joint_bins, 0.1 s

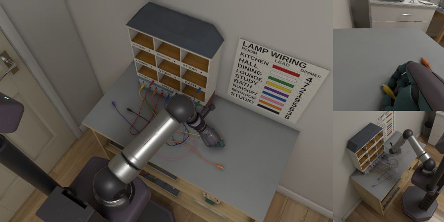R joints 18 69 16 88 93 -59 11, 571 -209 -3, 43 -26 -87, -52 -85 0, 8, tips 18 31 106, 18 63 108, 6 43 73, -10 40 65, -22 39 59. Torso joints 734. Base. Camera -88 -370 1327, 43 30 -85, 51 -86 -5

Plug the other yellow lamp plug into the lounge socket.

128 128 128 128 128 128 128 22 128 128 128 128 128 128 128 128 128 128 128 128 128 128 128 128 128 128 128
